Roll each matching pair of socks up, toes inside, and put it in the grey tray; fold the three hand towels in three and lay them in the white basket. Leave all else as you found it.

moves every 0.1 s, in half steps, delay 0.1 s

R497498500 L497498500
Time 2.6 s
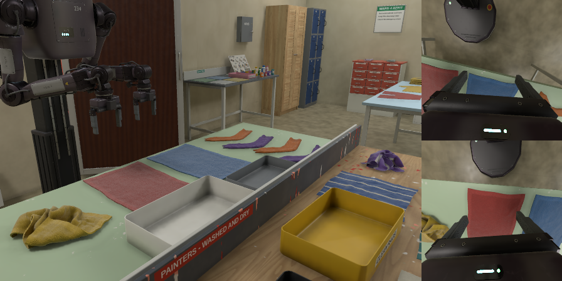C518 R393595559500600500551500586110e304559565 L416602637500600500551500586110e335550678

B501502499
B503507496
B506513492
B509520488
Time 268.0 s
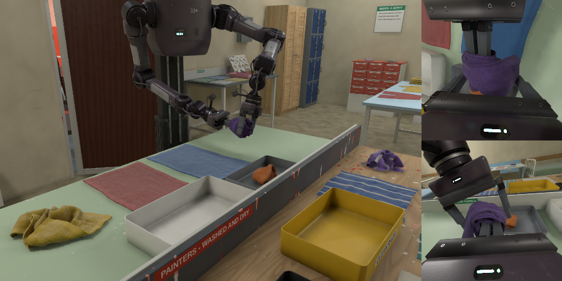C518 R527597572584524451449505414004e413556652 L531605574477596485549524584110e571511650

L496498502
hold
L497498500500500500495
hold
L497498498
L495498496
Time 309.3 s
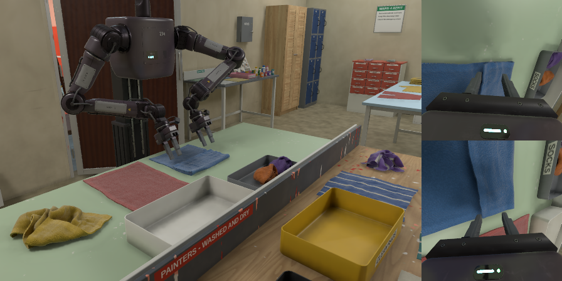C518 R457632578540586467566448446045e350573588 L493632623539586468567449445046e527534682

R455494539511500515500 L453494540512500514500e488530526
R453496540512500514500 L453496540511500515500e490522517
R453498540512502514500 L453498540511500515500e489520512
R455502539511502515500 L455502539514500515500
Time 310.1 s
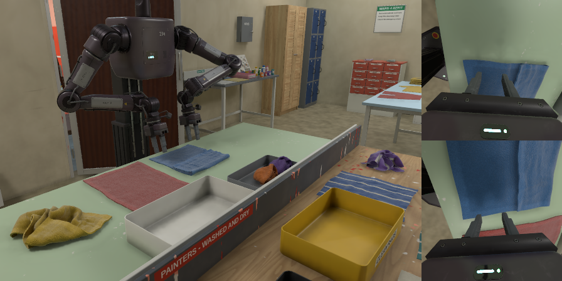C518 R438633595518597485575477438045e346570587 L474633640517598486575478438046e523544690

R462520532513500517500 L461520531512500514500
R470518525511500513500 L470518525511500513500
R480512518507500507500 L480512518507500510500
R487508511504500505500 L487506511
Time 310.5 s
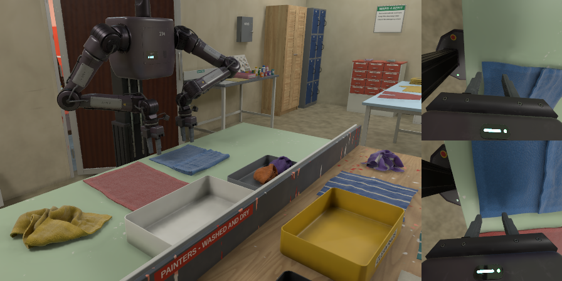C518 R431637601507600494577491437045e343570595 L466637645507600494577491437046e522547691

hold
hold
hold
hold
R499504502 L500504500e502496494
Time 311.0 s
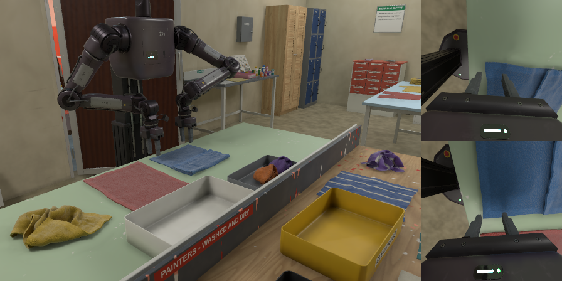C518 R430637601505600495577493436045e343570597 L465637646505600495577493437046e521547692

R499510504 L502510501
R498516506 L503516502502498501500
R498520506 L503522502
R498522503 L500524503
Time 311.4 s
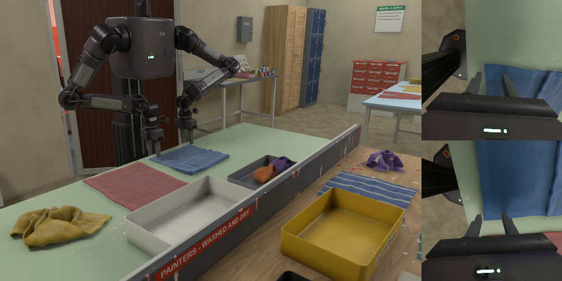C518 R430640602505600495577493437045e343570600 L466640646505600496577493437046e521547691

R498520503 L500522503
R499516502 L499514502
R499510502 L497508500
L497504500
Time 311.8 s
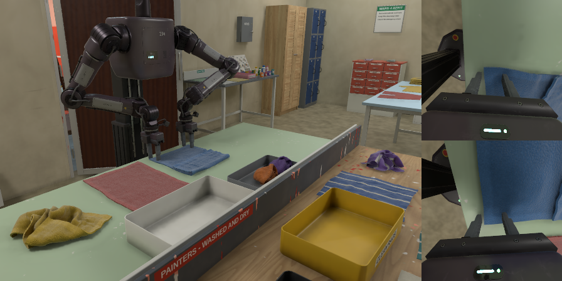C518 R430644602505600495577493436045e343570607 L466644646505600496578493437046e521548692

R497502500
hold
hold
R497502500500498500495 L497504500500500500495
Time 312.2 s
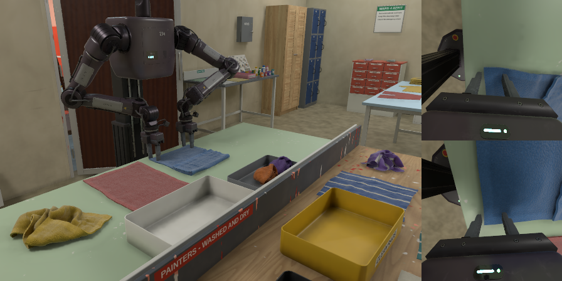C518 R430644602506600495577493436045e343570607 L466644646505600496577493437046e521548692

hold
R497502500500500500500
hold
R498502499500500500495 L498502499500500500495
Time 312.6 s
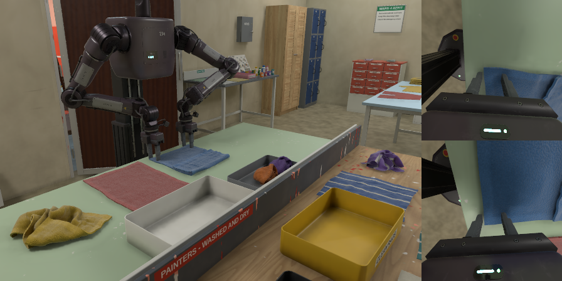C518 R430644603506600496577493437041e343570608 L466644646505600496577493437041e521548692

hold
R497502500500500500495 L499502502500500500495
hold
R497502500500500500495 L496504502502500501495
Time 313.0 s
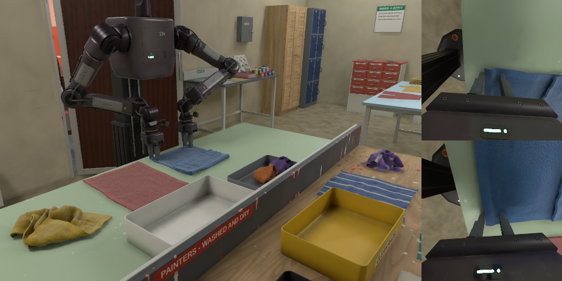C518 R430644602506600496577493437033e343570608 L466644646505600495577493437033e521548692

hold
R496502502500500503495 L496502502500500500495
hold
R496502502500500500495 L498504503502500501495
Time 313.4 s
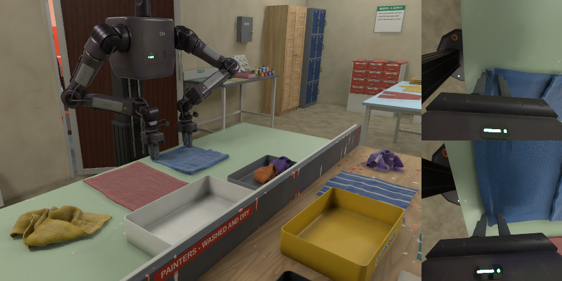C518 R430644602506600495577493437023e343570608 L466644646506600495577493437024e521548692

hold
R496502502502500501495 L498504503502500501495
hold
R496504502499500502496 L498504503500500500495
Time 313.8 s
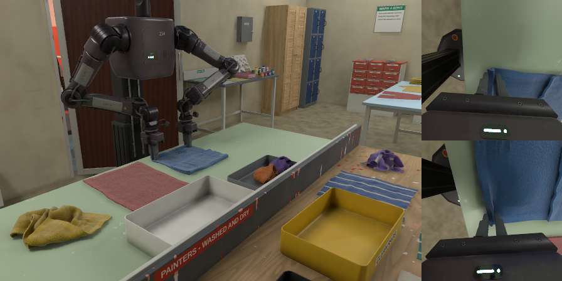C518 R430644602506600496577493437014e343570608 L466644646505600496577493437015e521548692

hold
R497502500502500501497 L498504503502500501497
hold
R496504502500500500497 L498504503502500501497
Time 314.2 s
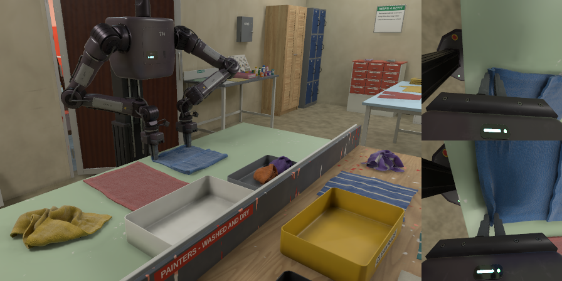C518 R430644602506600496577493437010e343570607 L466644646505600495578493437010e521548692

hold
hold
hold
R497496500 L499496502
R500486497 L500486500
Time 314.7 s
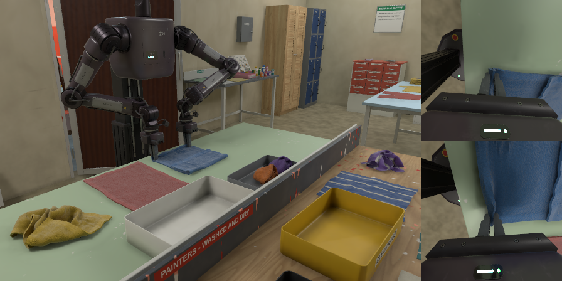C518 R430644602506600495577492437008e343570608 L466644646505600496578493437008e521548692

R505474494502502501500 L504474495
R509464491502502501497 L507464493501502498497
R511460488500500503500 L510460490
R513460485 L513460485500500500500
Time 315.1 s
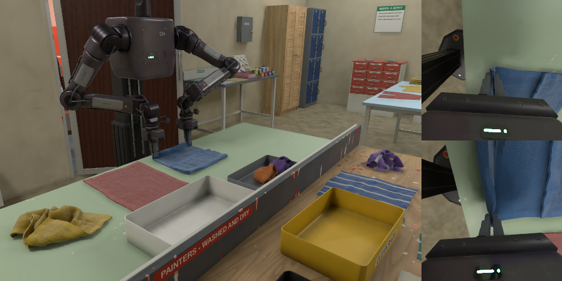C518 R431639601505600496577493436006e344571601 L467639645505600496577493437006e522547691

R518462481502500501505 L517462483502500501505e515474483
R520462482 L521464481502500501500e518466478
R523466482502500501505 L524466480502500501505e519458474
R525470479 L525468479e519454474
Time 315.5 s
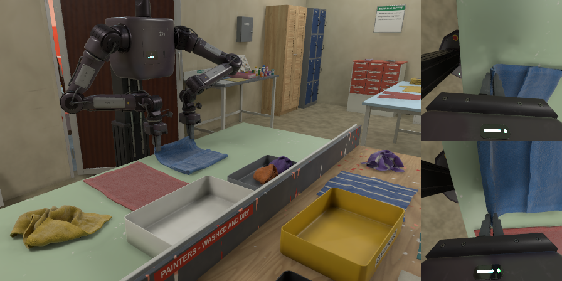C518 R435630597504600497577495436005e348572590 L471631641505600497577494437005e524542688

R526474477500500503500 L525474476503500502500e516458477
R528478476502500504500 L525478476504500505500e512464487
R529482474505500506500 L528482476504500505500e511462488
R530482475507500507500 L532484473505500506500e511460485
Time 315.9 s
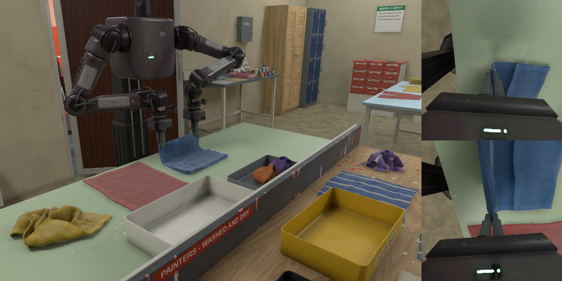C518 R441625592502600498577497436005e355575587 L477625636502600499577497436005e528533683

R532486473505500506500 L532486473505500506500e507470487
R530490472505500506500 L532490473505500506500e503484492
R529494474507500507500 L532496473507500507500e501490491
R529500474507500510500 L529500474507500510500e499494487
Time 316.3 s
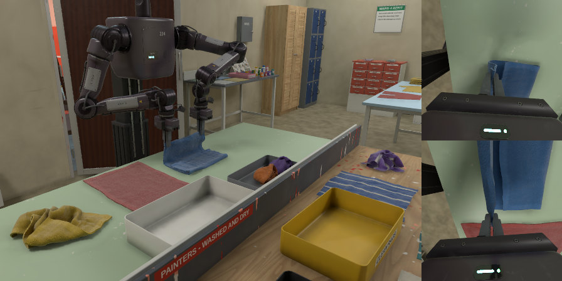C518 R448622586497600503577504436005e365579588 L484622630498600503577503436005e529526681

R529510474507500510500 L528508476509500511500e499498484
R529516474509500511500 L528514476509500511500
R528520476509500511500 L528518476509500511500
R526522477509500511500 L526522477509500511500
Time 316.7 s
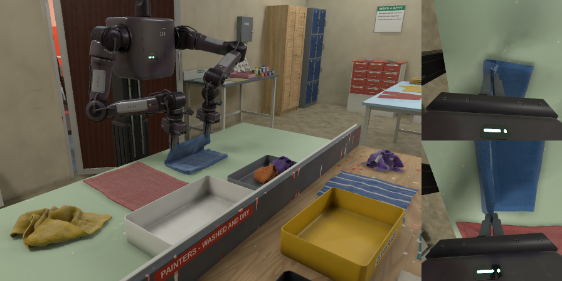C518 R455624580489599509576515437005e377582589 L491623624489599509576514437005e529526677

R524522478509500511500e555504520 L525524479509500511500
R524522478509500511500e556504528 L522524479511500513500e488500455
R522522479511500513500e560500526 L522524479511500513500e484494444
R522522479511500513500e563496519 L525522479511500513500
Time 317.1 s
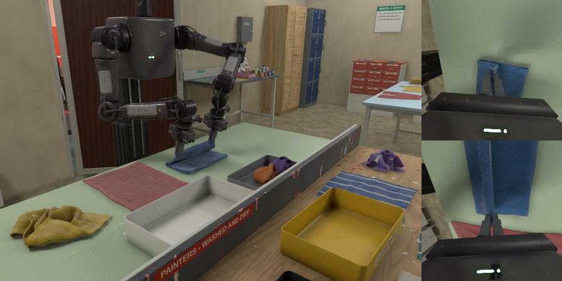C518 R461629575479596517574527439005e389583593 L497629619480596517574526439005e527527670

R522526479511500513500e565492510 L524524480512500514500
R521528481511500513500 L520526482512500514500e468514432
R519524484511500513500 L517526483512500511500e460510432
R515522486509500511500 L518522486509500509500e460516439
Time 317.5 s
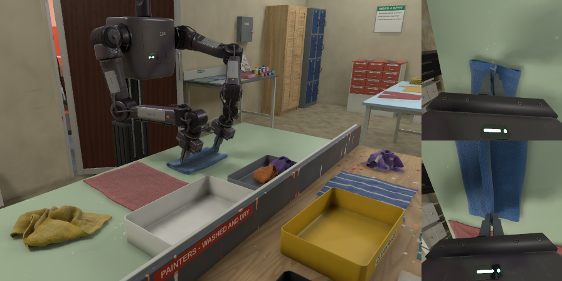C518 R467635570469592525571540442005e402582595 L502635614469592525571540441005e522528658

R510516490507500507500 L511516491507500507500e461518455
R505508494504500505500 L505508496504500505500
R501502498 L500502500
hold
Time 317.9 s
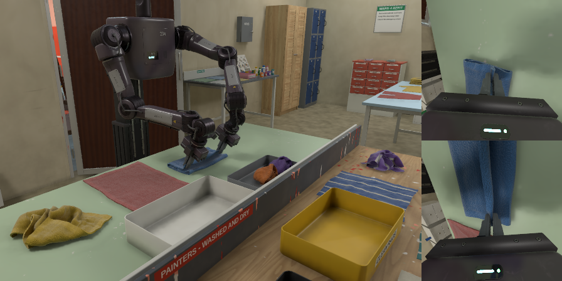C518 R469639567463588530568548444005e410579592 L505639611464588530568547444005e515531648

hold
hold
R497500500
hold
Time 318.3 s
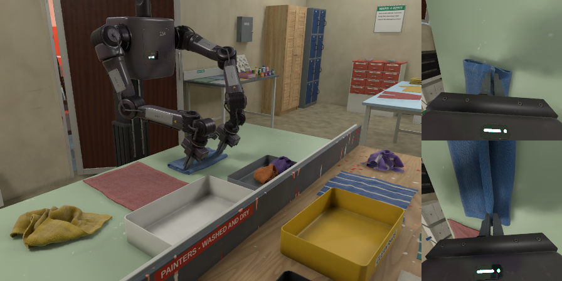C518 R470639567463588530568548444005e410579592 L506639611464588530568547444005e515532648

R497500500
R496500499
hold
hold
L499498502502500501500
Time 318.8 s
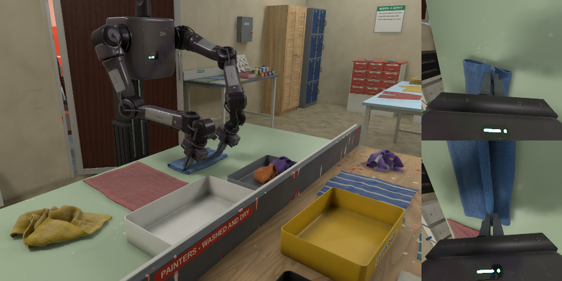C518 R469639567463588530568548444005e410579592 L505639611464588530568547444005e515532648

hold
R499498502500500500540 L498498503500500500540
R499498502500500500540 L498498503500500500540
R499498502500500500540 L498498503500500500540
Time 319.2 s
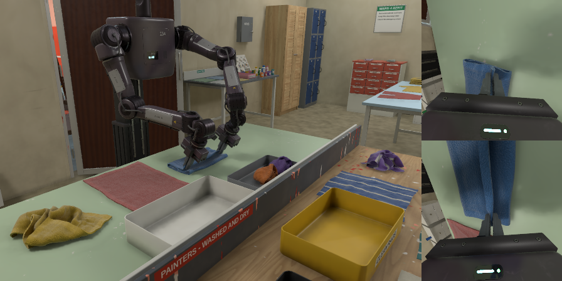C518 R469639567463588530568548444005e410579592 L506639611464588530568547444005e514532647

R497498500500500500540 L498498503500500500540
R497498500500500500528 L498498503500500500527
hold
hold
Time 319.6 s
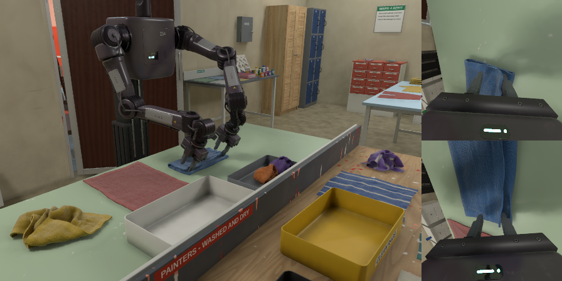C518 R469639567463588530568548444045e410579592 L506639611463588530568548444046e514532647

R499500502
hold
hold
R496496502500500497500 L495498504500500497500
R494492505495500494500 L493492507496498495500
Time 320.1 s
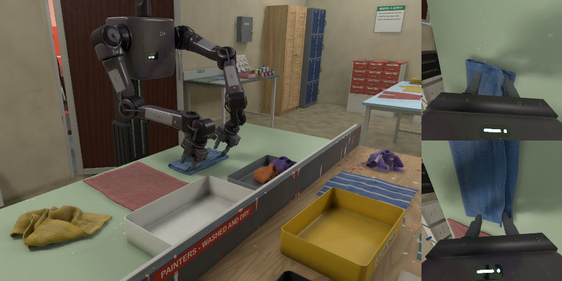C518 R469639567463588530568547444045e410579592 L506639611464588530568547444046e514532647

R499480502493500490500 L499478502491498491500
R509464494489500487500 L509462494489500487500
R513462489491494486500 L513462489491494486500
R506476492492484487500 L506476492492484487500
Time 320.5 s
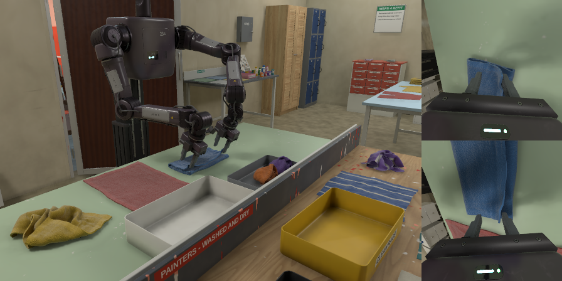C518 R470634566471593524572538442046e406581593 L506633611470592524572538442046e520528654

R501488496495478486500 L500488497494476488500
R500492500495474486500 L497492500495474489500
R499492502495472486500 L496494502495474489500
R496494502495472486500 L494496501495472489500
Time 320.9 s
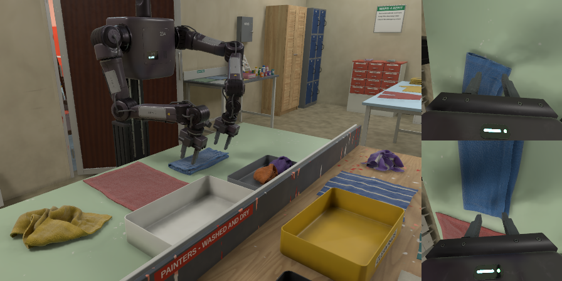C518 R471631566477596515584528454046e402582594 L507631610475596516584529454046e524525661

R494496501494474488500 L494496501497472488500
R496496502494474488500 L494496501497472488500
R496496502495478489500 L496496502496478492500
hold
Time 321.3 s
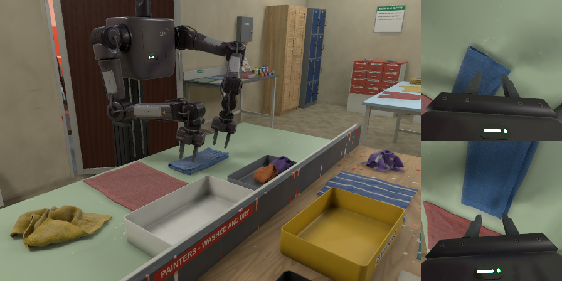C518 R471630566484598507594518471046e396583595 L506630610481598508594520473046e526526668

hold
hold
L497500500
hold
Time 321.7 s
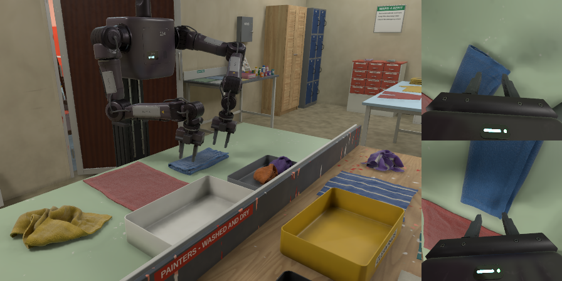C518 R471630566485599506595516474046e395583596 L506630610482598507595520475046e527526669

hold
R498498503 L496498502
hold
hold
hold
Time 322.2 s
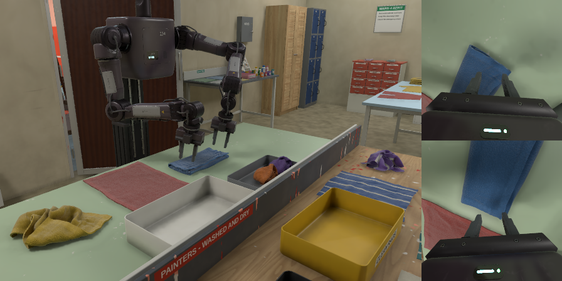C518 R470630566485599506595516473046e395583596 L506630610482598507595520474046e527526669

R497498500499488494526 L496498502497488493526
R496496502495476489500 L494498501495476489500
R494496505495472486500 L493498503495472489500e503500512
R495498506497472488500 L492498504497472490500
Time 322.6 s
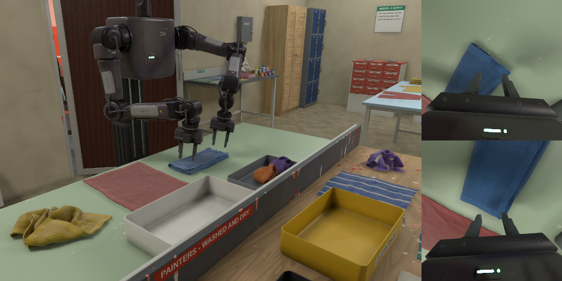C518 R470630566489599503598511485046e392583597 L506630610486599503598514485046e527527671

R495500504500472490500 L494498505499472494500
R495500504500470493500 L495502504500470497500
R495500506502470494500 L493502503500470500500
R495500506502470494500 L490500503499470502500
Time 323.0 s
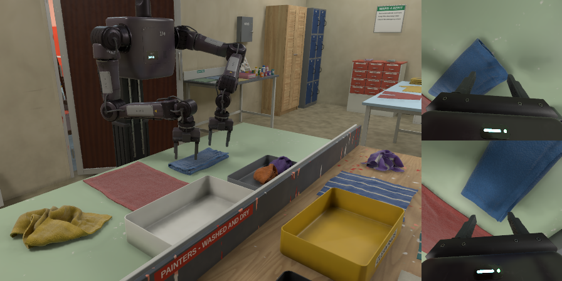C518 R469630567496600501600504507072e388584600 L504630611489599500599511508072e528528674

R493502507502470494500 L491500506500470500500
R493502507502470494500 L489500505500470500500
R493502507504470495500 L489502505500470500500
R493502507504470495500 L491504506500470500500
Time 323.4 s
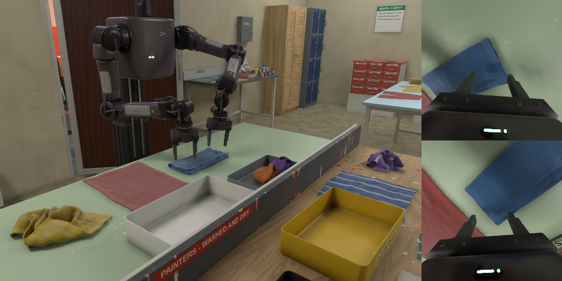C518 R468630569500600502595499530072e386584604 L503631611489599497595511530072e528530677

R493504507502470494500 L492502504500470500500
R491504509502472494500 L489502505500470500500
R491504509502472494500 L488504506498472499500e500506510
R491504509502470494500 L489506505498472499500e500504510
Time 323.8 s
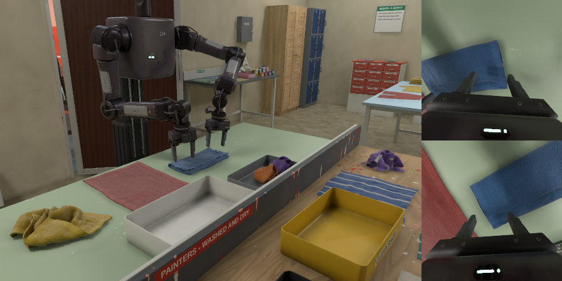C518 R467631570503600505586495550072e385584609 L501632612490599495585511551072e527533680

R490506507502470494500 L491506506500470500500
R491508509504470495500 L491506506499470502500
R491506509504472495500 L488506506499472502500
R491504509502476494500 L491504506500476500500
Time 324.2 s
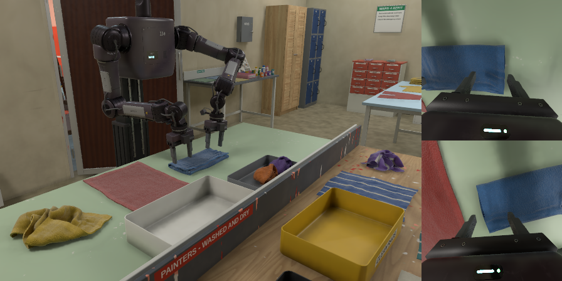C518 R465633572506599508572490569072e385583614 L499633613491599492571512569072e527534683

R492504504501484496500 L492504504500484500500
R495502504501490498500 L496502502500490500500
L497500500500494500500
R497500500500498500500
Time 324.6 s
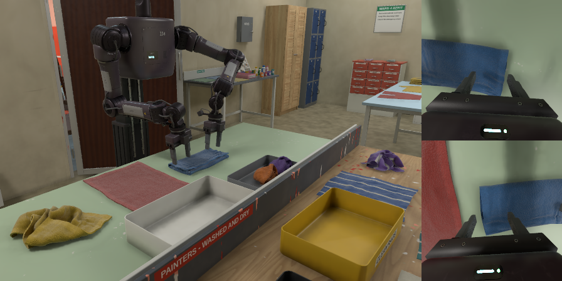C518 R464634573508599510563488576072e385582617 L498634614492599491563512577072e527536685

hold
hold
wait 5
R500504500 L500502500
R503510500 L501508498
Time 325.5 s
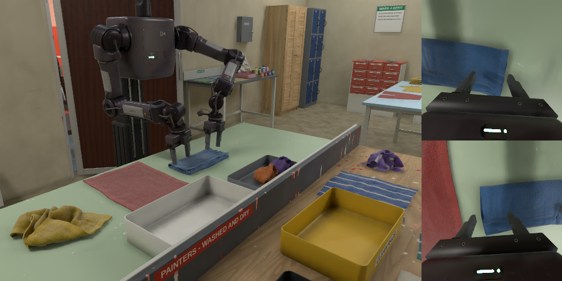C518 R464634573508599510563488577072e385582617 L498634614492599491563512577072e527536685

R504516501 L503516500
R506520499 L504520498
R503524500 L504522498498500499500
R500526500 L501524498
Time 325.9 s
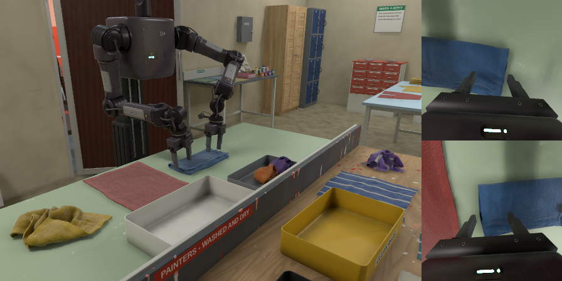C518 R466638573507599510563488577072e385583616 L499638613492599491563512577072e526538684

R500524500 L497524500
R498520499 L497520500
R497516500 L499514502
R497510500 L499508502
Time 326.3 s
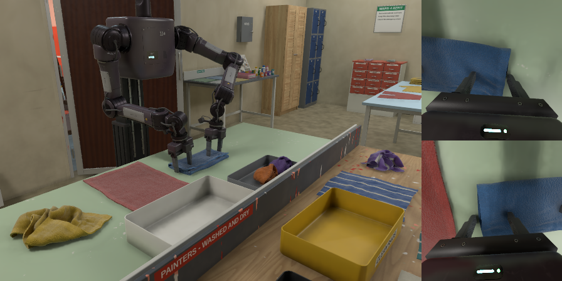C518 R466643573507599510563488577072e385583614 L499643613492599490563512577072e525540684

L499504502
hold
R497504500500500500500
hold
R499504502500500500495 L499504502500500500495
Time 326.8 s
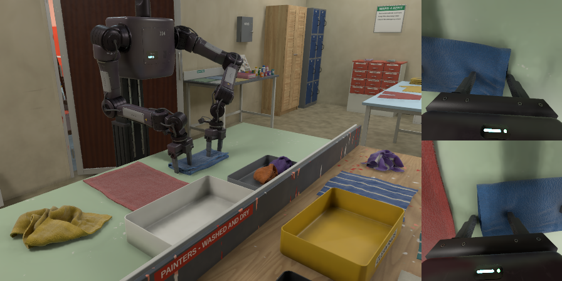C518 R466643573508599509563488577072e385583614 L499643613492599490563512577072e525540683

R500504503 L497504500
R501504506 L495504496500500500495
R503504507 L494504495e499498487
R503504507501500498495 L492504494
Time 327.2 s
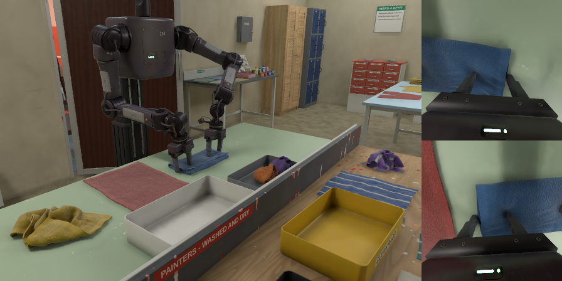C518 R466644573508599509563488577067e385583614 L499643613492599490563512577067e524541683

R504504508 L495504496500500500495
R503504507500500500495 L494504495
R504504508 L490504493
R503504507500500500495 L490504490
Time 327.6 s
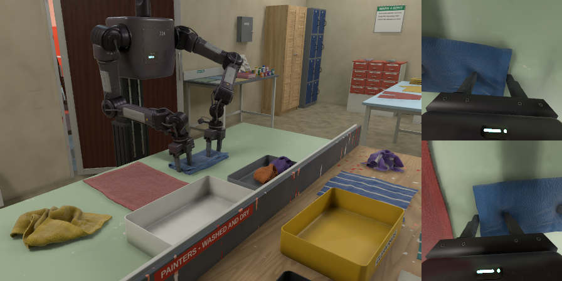C518 R467644574508599509563488577058e385583614 L499643613493599491563512577067e525540682

R503504507 L494504495500500500495
R501504506500500500495 L492504494
R501504506 L495504496501500498495
R500504507500500503495 L494504495
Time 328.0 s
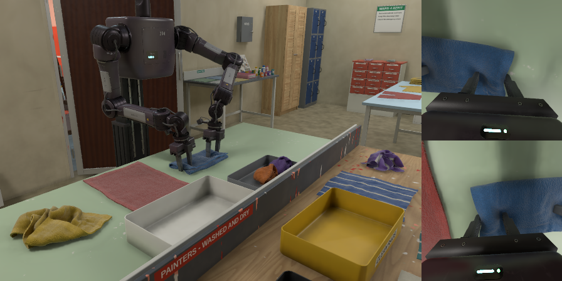C518 R468644575509599509563487577048e385583614 L497643611492599490563513577052e524540681

R501504508 L495504496501500498495
R501506506500500500495 L495506496
R503506507 L494506498502500501495
R501506506499500502495 L494506495
